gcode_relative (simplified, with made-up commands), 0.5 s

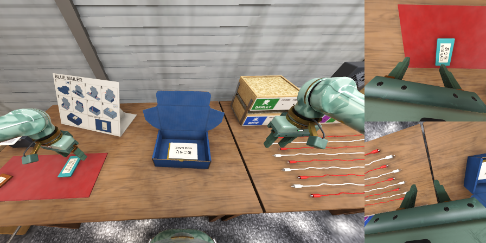R 396 -333 197, 2 0 -100, -2 100 0, 44. L 404 459 95, 0 -1 -100, 17 99 -1, 77. Base. Head 0 46. Camera 149 0 567, 70 0 -72, 0 -100 0

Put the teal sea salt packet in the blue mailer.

T2 G91 G1 X-8.0 Y53.9 Z-12.2 A0.1 B0.1 C12.5 S76.6
